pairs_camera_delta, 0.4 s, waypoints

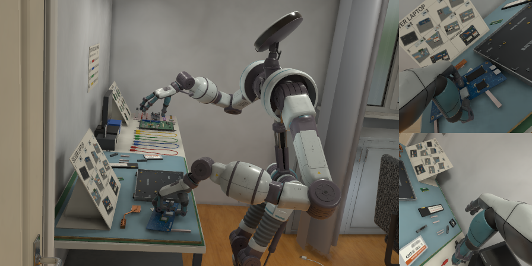R -255 -121 2237, -49 83 27, -69 -17 -70, 119, tips 21 -14 152, 33 129 154, 9 130 155. L -120 328 1605, -10 96 25, 99 12 -5, 24, tips 24 -27 133, 25 -89 135, 9 -54 93. Base. Camera 751, 11 -96 -25

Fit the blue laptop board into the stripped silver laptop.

R: position x=+0 y=+0 z=+0 rotation rx=+0.3 ry=+0.0 rz=+0.2 thumb thumb_x=+0 thumb_y=+0 thumb_z=+0 middle middle_x=-1 middle_y=+0 middle_z=+0 | L: position x=+0 y=+1 z=+0 rotation rx=+0.0 ry=+0.0 rz=-0.1 grip=-7 thumb thumb_x=+0 thumb_y=-5 thumb_z=+0 index index_x=+0 index_y=+5 index_z=+1 middle middle_x=+0 middle_y=+0 middle_z=+0 | base forward=+0 left=+0 turn_left=+0.0
